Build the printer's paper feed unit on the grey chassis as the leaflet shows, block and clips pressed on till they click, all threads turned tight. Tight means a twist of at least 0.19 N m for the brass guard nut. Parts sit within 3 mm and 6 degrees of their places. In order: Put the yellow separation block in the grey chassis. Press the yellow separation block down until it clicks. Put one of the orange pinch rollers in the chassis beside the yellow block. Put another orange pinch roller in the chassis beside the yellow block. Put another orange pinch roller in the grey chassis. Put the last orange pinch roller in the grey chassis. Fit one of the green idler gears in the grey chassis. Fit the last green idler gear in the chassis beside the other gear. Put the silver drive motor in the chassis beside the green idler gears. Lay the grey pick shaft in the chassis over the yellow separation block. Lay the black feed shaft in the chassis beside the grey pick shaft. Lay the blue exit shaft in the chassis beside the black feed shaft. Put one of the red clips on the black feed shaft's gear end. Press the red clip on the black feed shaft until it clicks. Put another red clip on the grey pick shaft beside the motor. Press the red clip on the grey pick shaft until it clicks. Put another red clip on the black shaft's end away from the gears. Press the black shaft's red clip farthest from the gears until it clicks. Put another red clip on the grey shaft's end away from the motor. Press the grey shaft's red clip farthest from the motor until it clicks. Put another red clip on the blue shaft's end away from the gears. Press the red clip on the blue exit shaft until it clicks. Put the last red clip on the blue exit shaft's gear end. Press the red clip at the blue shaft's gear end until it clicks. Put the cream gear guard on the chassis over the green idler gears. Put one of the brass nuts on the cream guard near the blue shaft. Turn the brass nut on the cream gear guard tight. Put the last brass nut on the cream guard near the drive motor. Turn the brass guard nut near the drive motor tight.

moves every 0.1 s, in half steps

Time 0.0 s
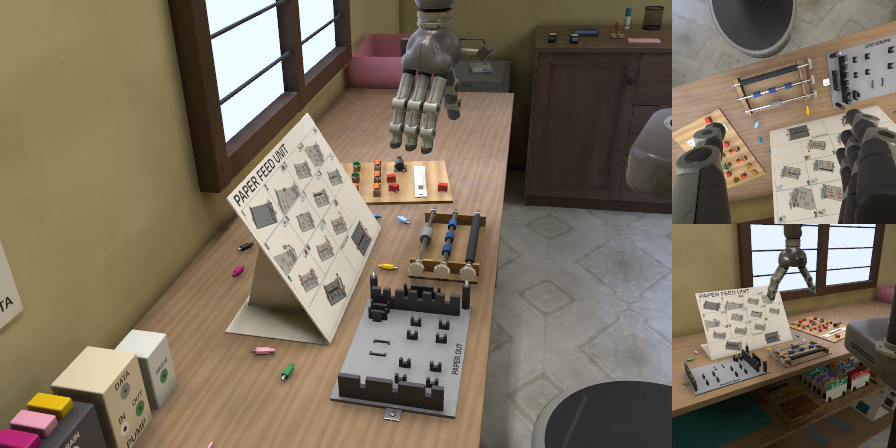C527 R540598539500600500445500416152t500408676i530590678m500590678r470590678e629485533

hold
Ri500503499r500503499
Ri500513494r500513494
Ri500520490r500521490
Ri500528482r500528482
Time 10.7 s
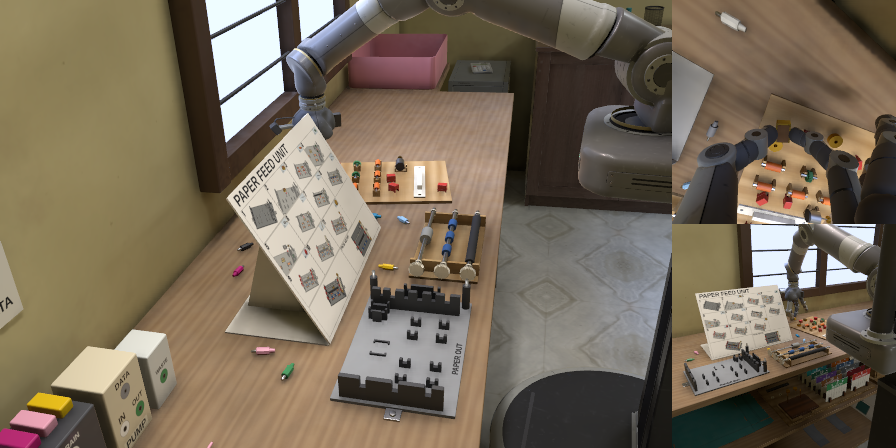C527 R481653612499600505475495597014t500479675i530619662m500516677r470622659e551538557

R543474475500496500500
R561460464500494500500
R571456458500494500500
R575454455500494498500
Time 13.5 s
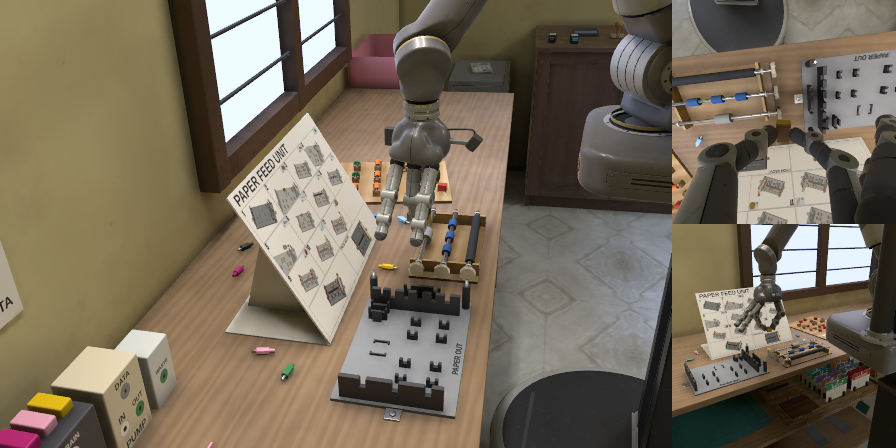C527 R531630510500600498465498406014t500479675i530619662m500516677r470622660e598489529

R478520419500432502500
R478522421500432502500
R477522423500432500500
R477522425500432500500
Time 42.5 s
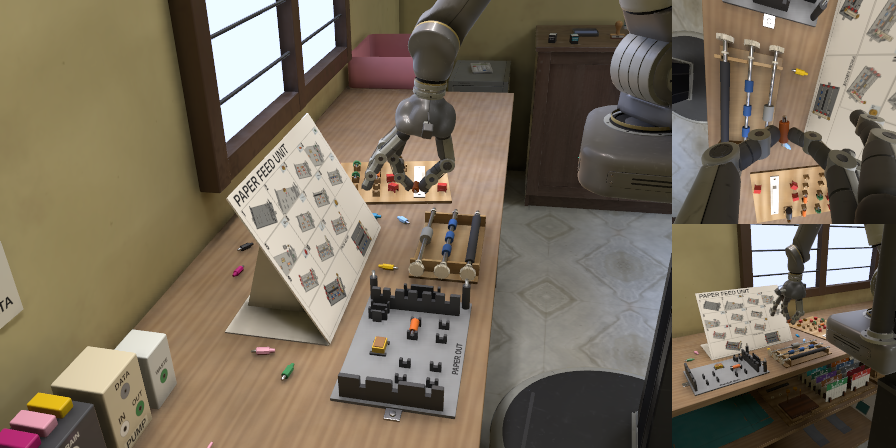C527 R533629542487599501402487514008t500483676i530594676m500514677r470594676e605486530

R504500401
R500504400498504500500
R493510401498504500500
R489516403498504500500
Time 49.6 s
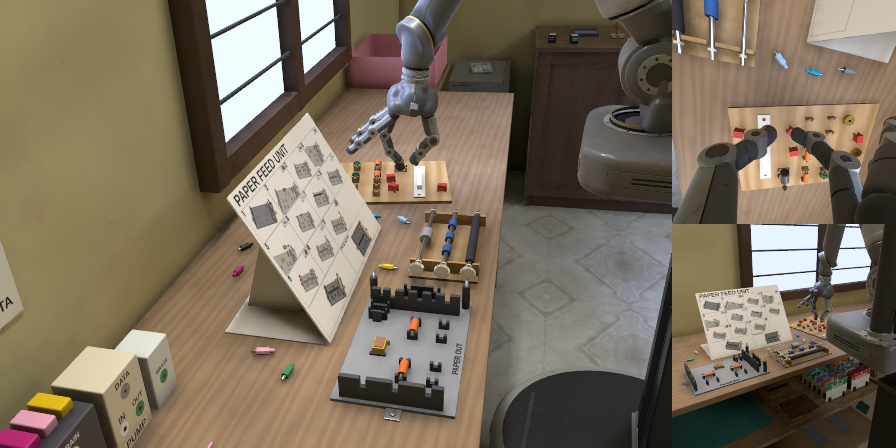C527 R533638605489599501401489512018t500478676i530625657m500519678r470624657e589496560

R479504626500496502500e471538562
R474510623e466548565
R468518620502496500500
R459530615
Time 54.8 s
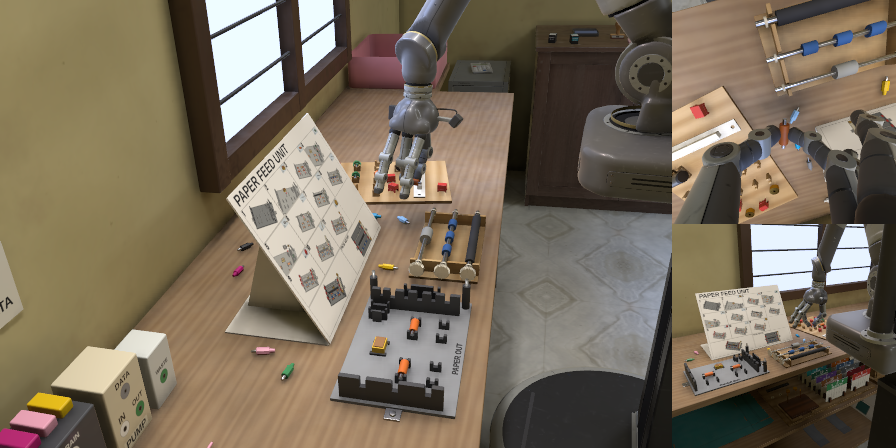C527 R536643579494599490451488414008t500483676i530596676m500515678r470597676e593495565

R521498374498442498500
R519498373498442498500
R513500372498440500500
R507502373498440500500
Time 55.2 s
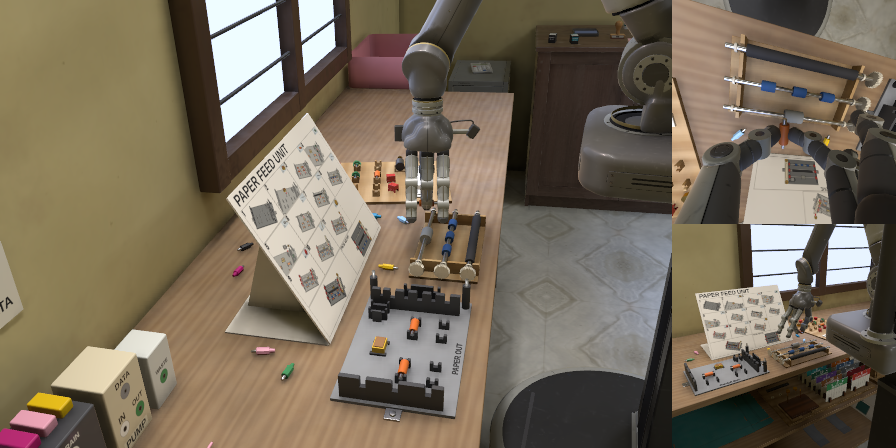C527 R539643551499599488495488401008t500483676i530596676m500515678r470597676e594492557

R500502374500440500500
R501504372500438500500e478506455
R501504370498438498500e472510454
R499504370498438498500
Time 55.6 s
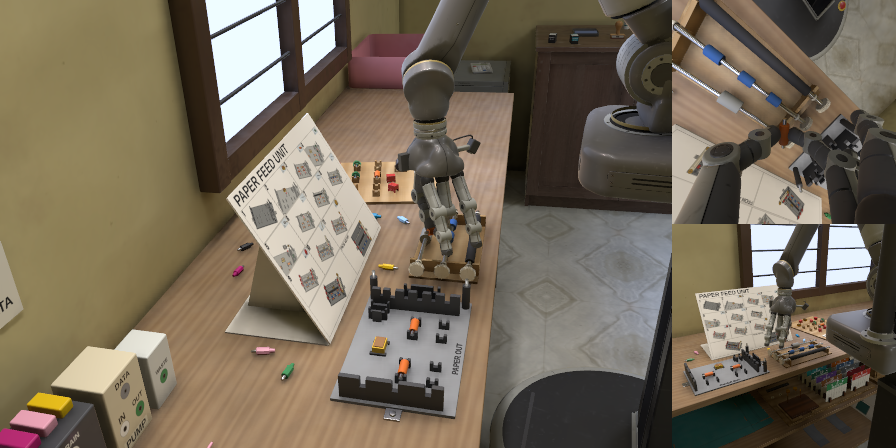C527 R540644522506599490541488410008t500483676i530596676m500515678r470597676e590493547

R499504372498438500500
R499504372498440500500
R497506371498440500500
R497512371498438500500
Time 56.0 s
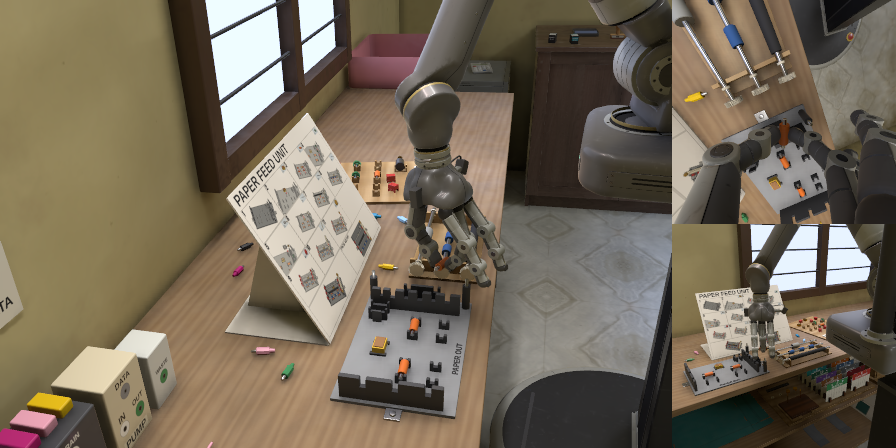C527 R539645493511599493579488440008t500483676i530595676m500515678r470597676e581498537

R490526376498440502500
R484538387500446502500e447554434
R486544420500462500500e457550444
R490540455500478500500
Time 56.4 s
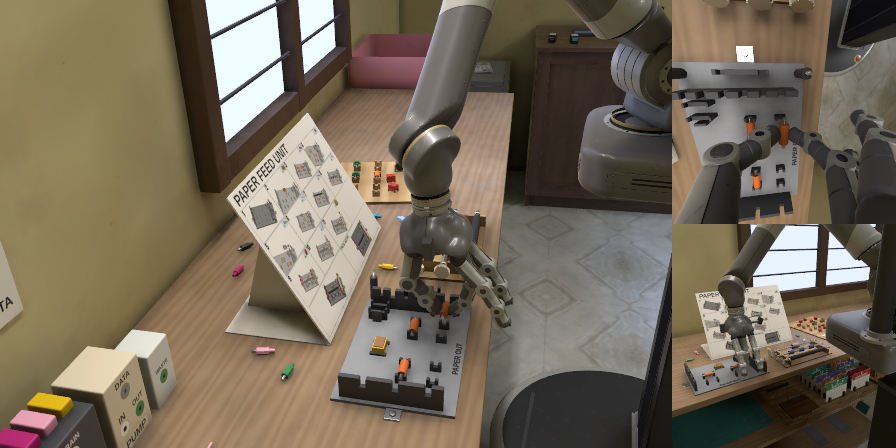C527 R536654472513599498595487471008t500483676i530595676m500515678r470597676e570509523

R495520483498490502500
R498504498
hold
hold
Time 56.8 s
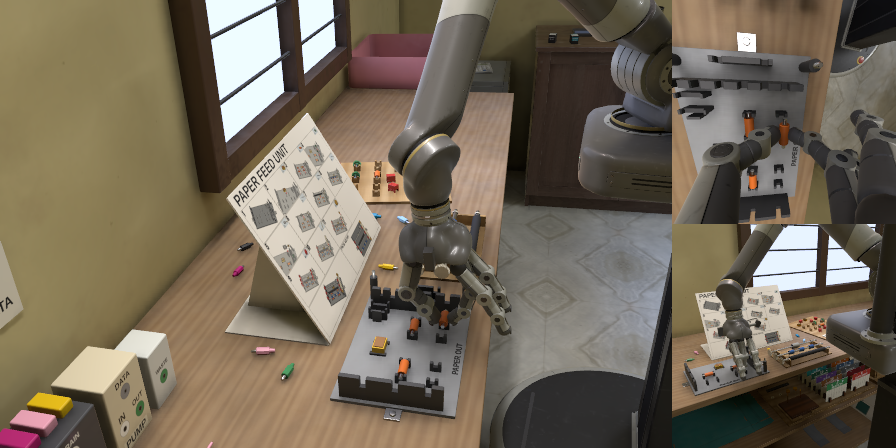C527 R536655470512599497596488474008t500483676i530595676m500515678r470597676e568512522

R500506502500502500500
R498512502500504500500
R498518500
R500522500
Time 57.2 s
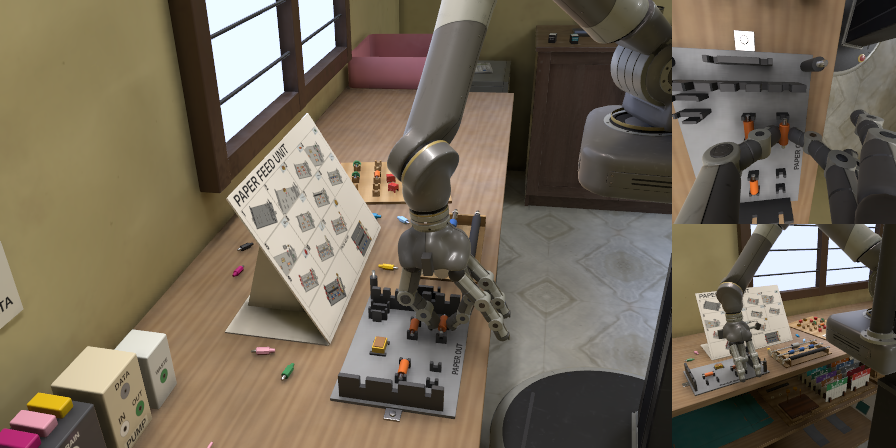C527 R536659470512599497595488472008t500483676i530595676m500515678r470597676e567513521

R500518502
R500512502
R500506500
hold
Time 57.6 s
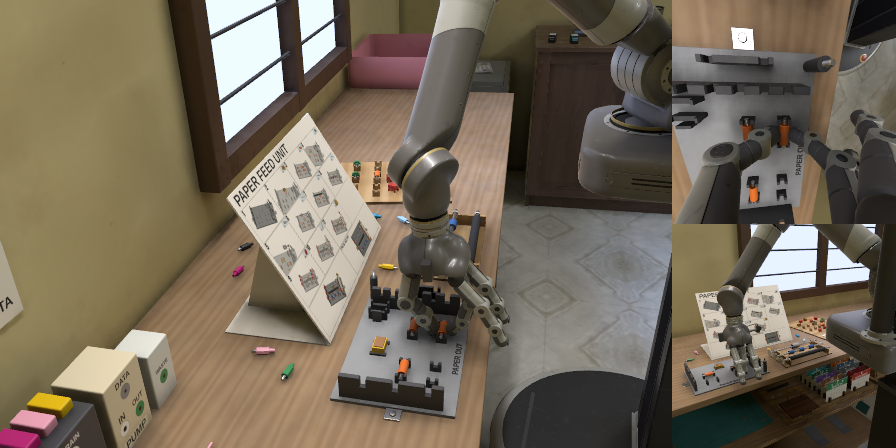C527 R536661471512599497595488472008t500484676i530595676m500515678r470597676e566515521

hold
Rt500507497i500499500m500488495
Rt500502499m500496498
Rt500499500i500501500m500501500
Rt500498500i500501500m500502500
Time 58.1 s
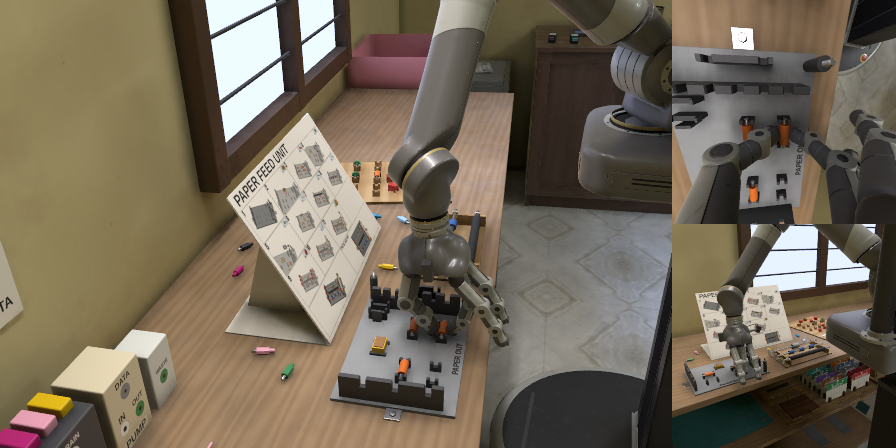C527 R536661471512599497595488472010t500483676i530595676m500516678r470597676e566515520

Rt500496500m500503500
Rm500503500
hold
Rt500497501
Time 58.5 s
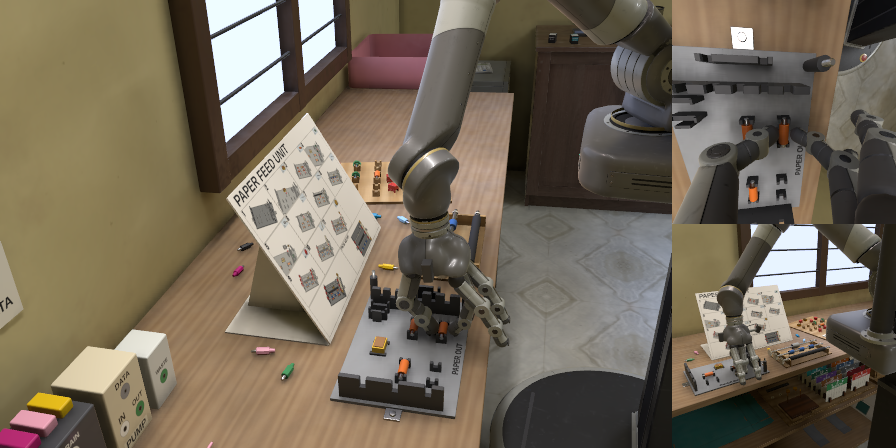C527 R536661470512599497595488472015t500481675i530596676m500519678r470597676e566515520

Rt500497501
Rt500496501
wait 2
R500482502t500496501
R501460504500506500500
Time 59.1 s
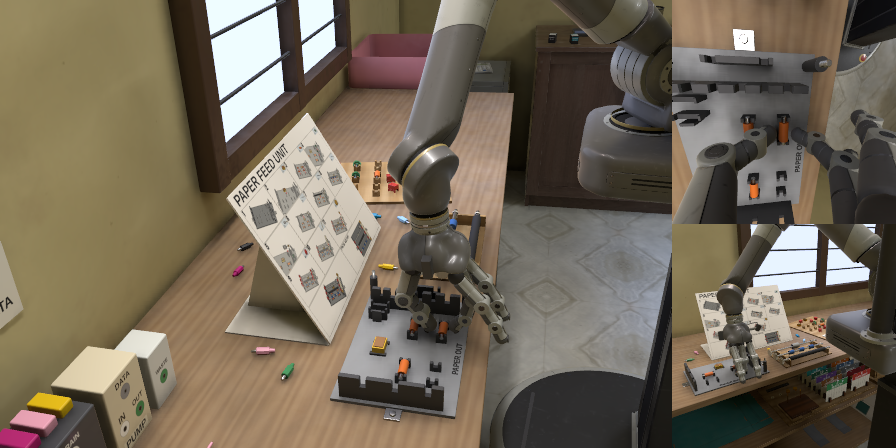C527 R536658471512599497595488471019t500477676i530596676m500520678r470597676e567514521

R506444525498528500500t500499500i500512494r500511494
R512438549498554500500t500501500i500517490r500516490
R515450566498572498500i500517490r500516490
R516468572498582498500i500513491r500515490
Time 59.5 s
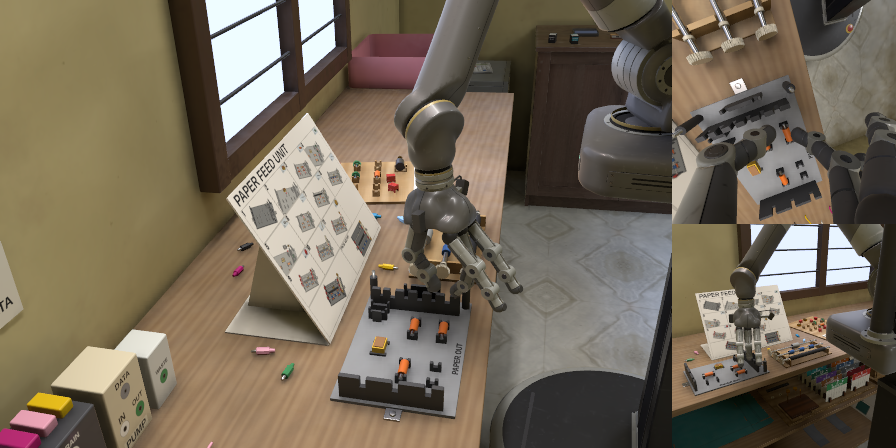C527 R538646482509599491573487433019t500477676i530612667m500520678r470612667e577502529

R509482577500586498500i500513490r500513490
R506490578500586498500i500510491r500510492
R504494578498584498500i500508493
R502496580498584500500r500503497
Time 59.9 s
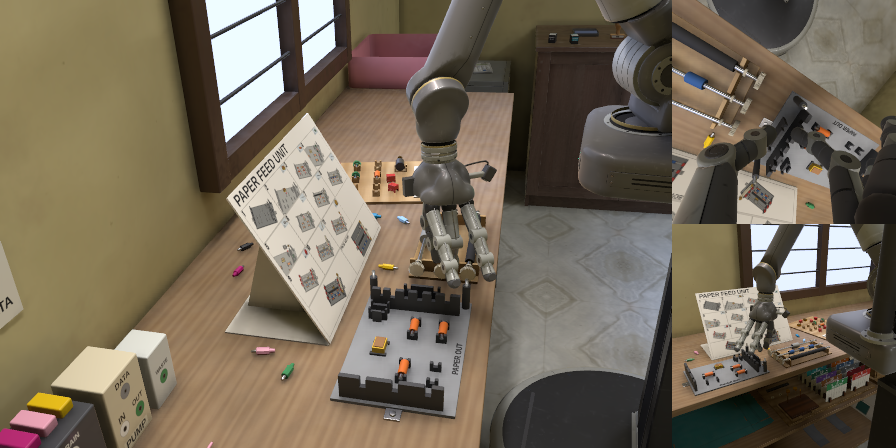C527 R539644499502599486515486402019t500478676i530623658m500520678r470624658e586495535

R500498579498586500500e533480510
R500498577498586500500
R500498577500584500500
R502498580500584500500
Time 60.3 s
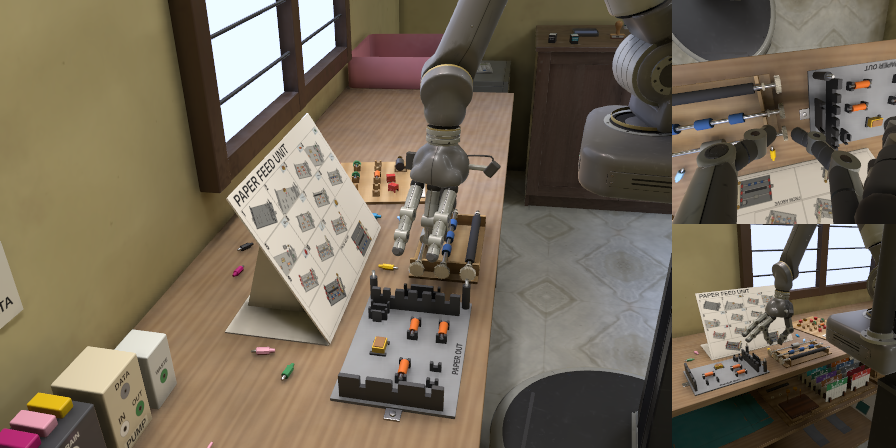C527 R539644517493599486451484414019t500478676i530625657m500520678r470624657e593491538

R502496578500584500500
R500496577500584502500
R501498575500584502500
R500498577500586500500
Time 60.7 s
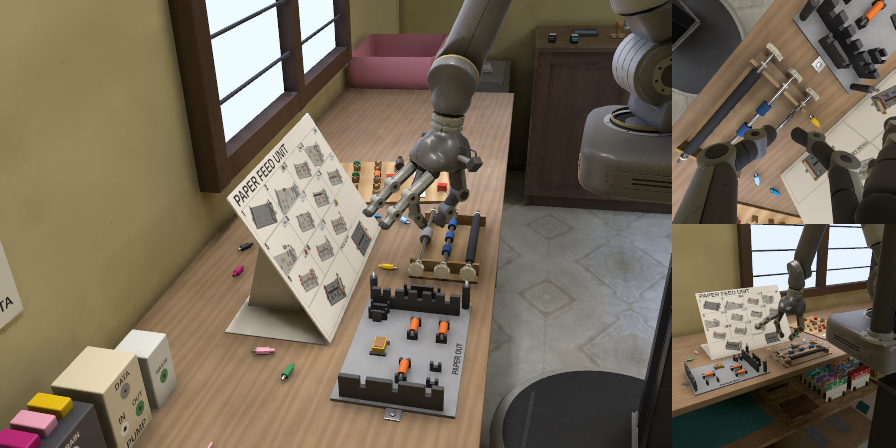C527 R539643534485599493408483464019t500478676i530625657m500520678r470624657e597489538

R500498577502586500500
R498498577502584500500
R492500576502584500500
R488502579502584500500
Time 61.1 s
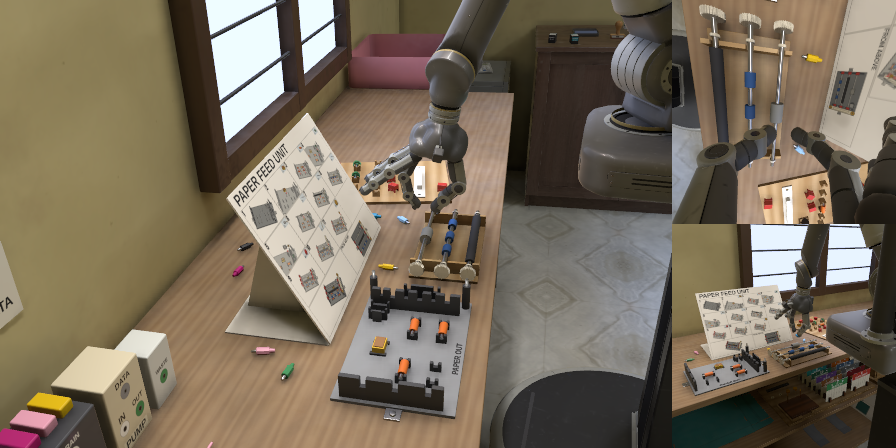C527 R538643552483599504406483529019t500478676i530625657m500520678r470624657e597489534

R483502580504584503500e469518456
R484502580504586501500
R482502580502586500500
R479504582502584500500
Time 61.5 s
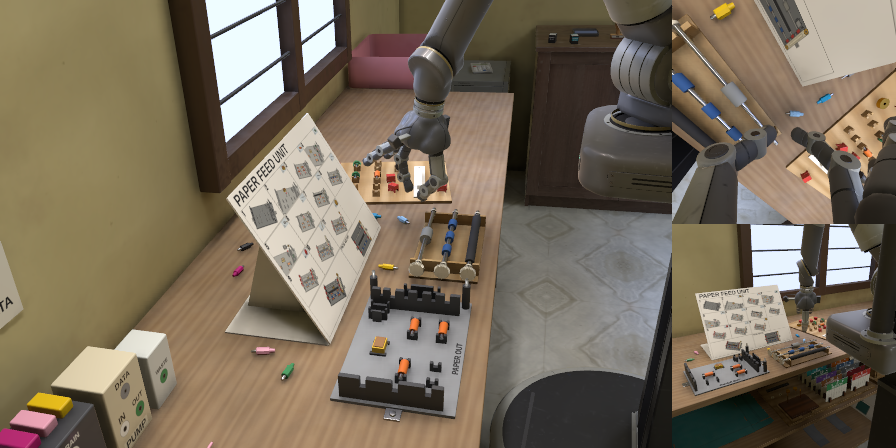C527 R535643571489598514445482581019t500478676i530625657m500520678r470624657e589494526

R479504582504584501500
R480504580504584499500
R480502580504584499500
R481502584504586501500
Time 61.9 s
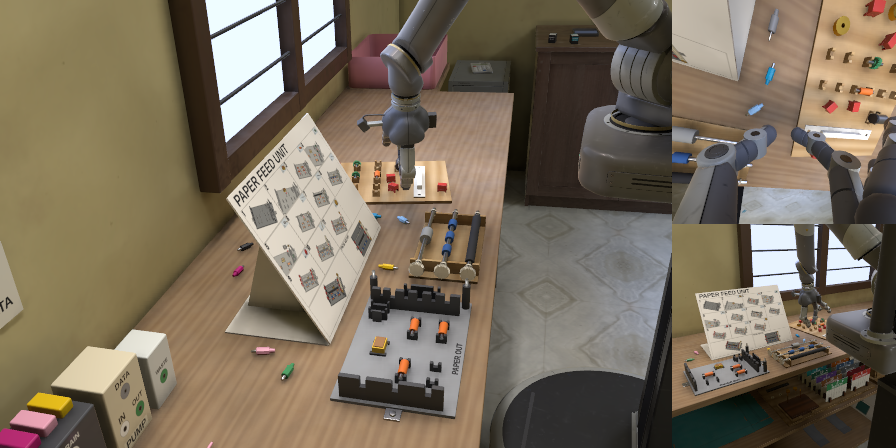C527 R530644589502598519507480598019t500478676i530625657m500520678r470624657e575506518

R481504584502586500500
R481504584502584500500
R481504584502584498500
R481502584502584498500
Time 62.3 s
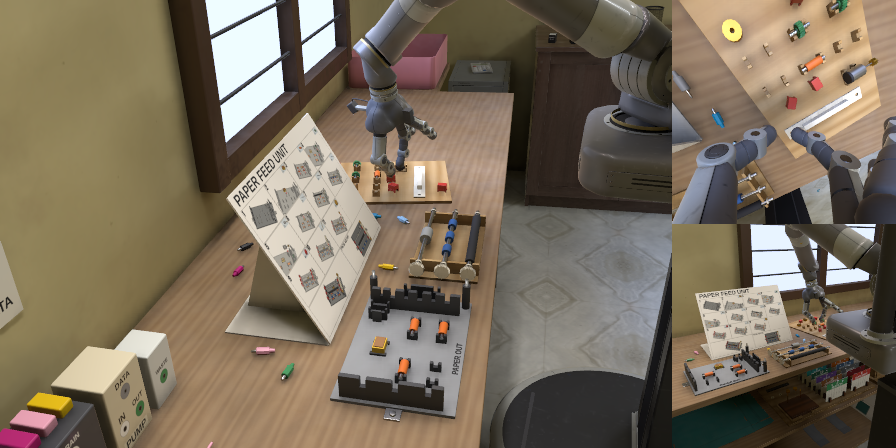C527 R527644605513598516560479577019t500478676i530625657m500520678r470624657e559524521

R476504587502584500500
R474508589500584500500
R470510588500584500500
R468514586500582500500
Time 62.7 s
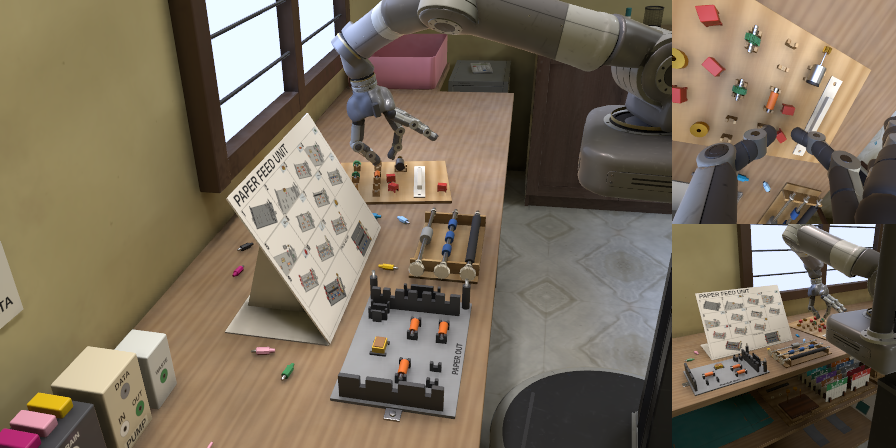C527 R520646627522597503596477515019t500478676i530625657m500520678r470624657e547543539

R476520563500560500500
R487524536500534502500
R493514515502516502500
R497504504
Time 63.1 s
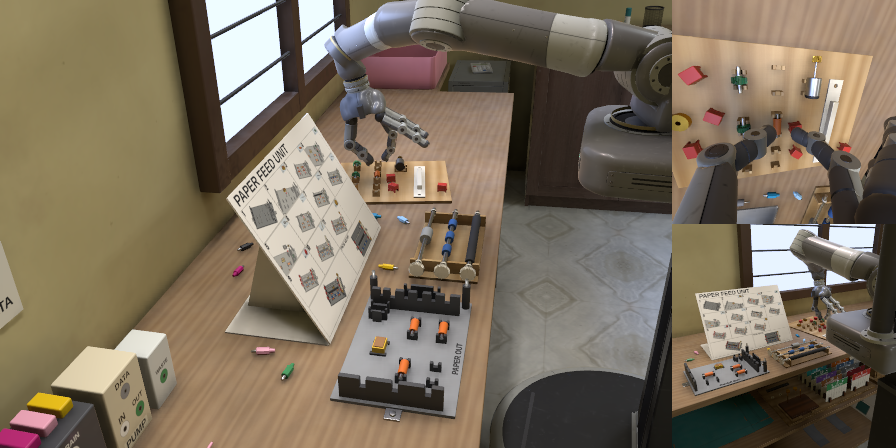C527 R517650635523597498597477491019t500478676i530625657m500520678r470624657e545553552

hold
hold
R500510500500496500500e496512497
R500522500500494500500
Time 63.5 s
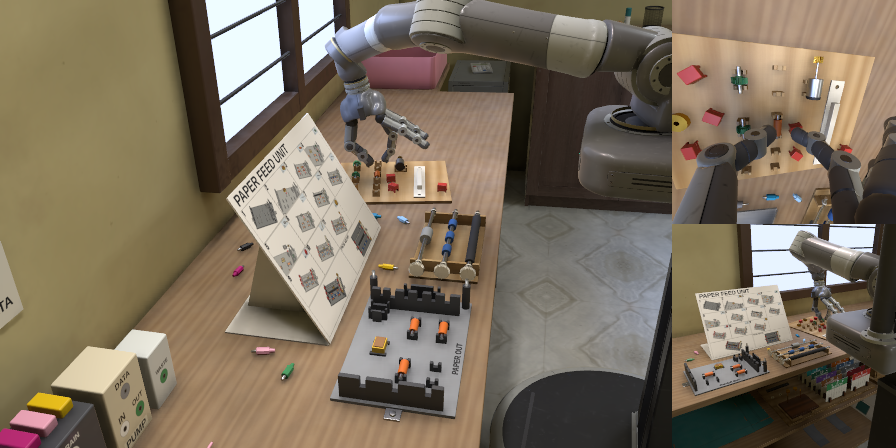C527 R518652635523597499597477493019t500478676i530625657m500520678r470624657e545554552

R498534500500494502500
R498538500500496502500
R500532500500498500500
R500522500
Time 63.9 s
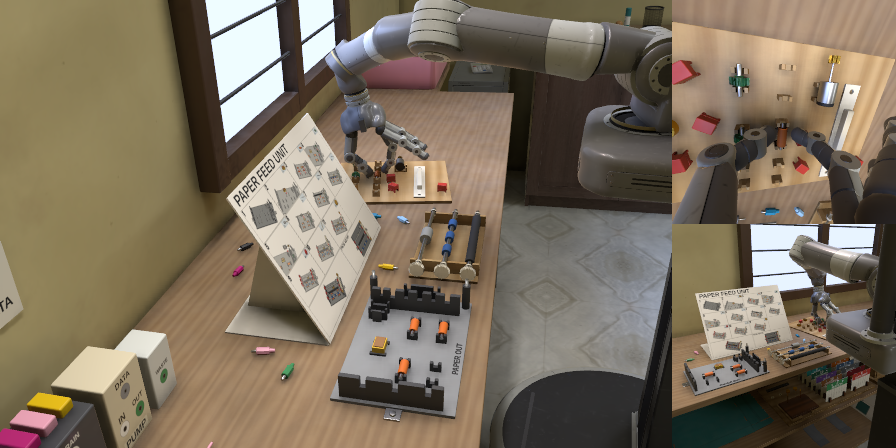C527 R517659635522597499597478496019t500478676i530625657m500520678r470624657e544558552

hold
hold
hold
Rt500504500m500495500
Rt500505500m500494500
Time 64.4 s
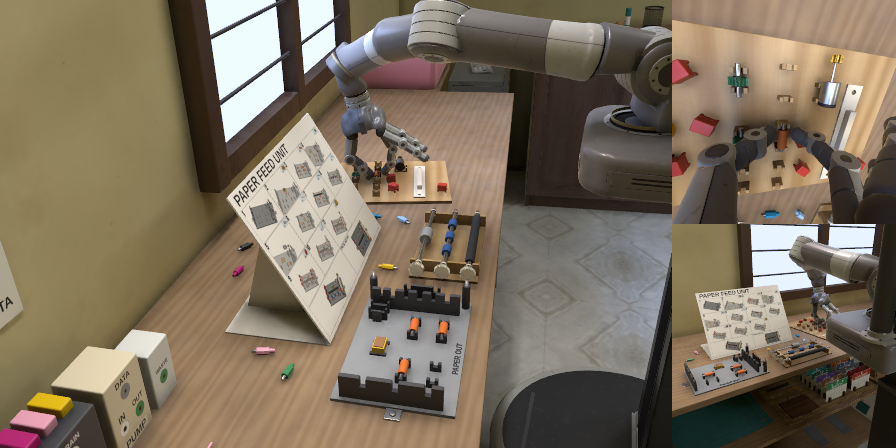C527 R517660634522598499597478496018t500478676i530625657m500520678r470624657e544559552

Rt500505500
Rt500505500m500494500
Rt500502499m500496498
Rt500505498i500496503m500491496r500496503
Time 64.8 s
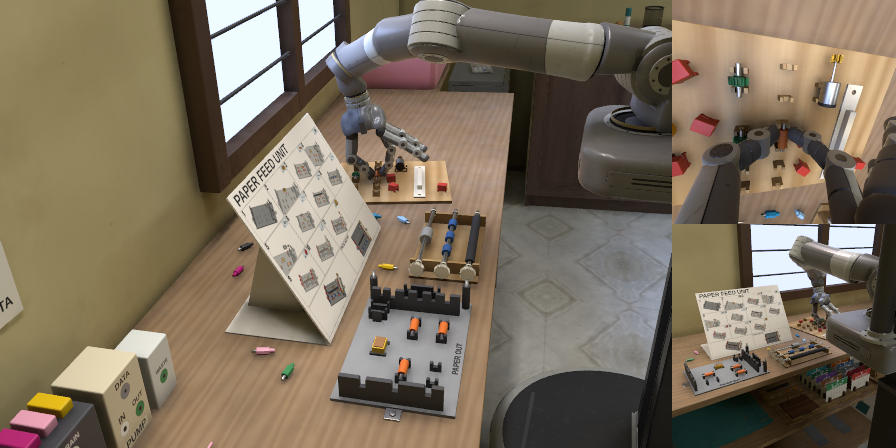C527 R517660634522598499597478496010t500482676i530625657m500515679r470624657e544559552

R500502500t500508496i500493506m500486493r500493506
Rt500510496i500493506m500485494r500492506
R500498500t500510496i500492506r500492506
R500492500i500492506r500492506
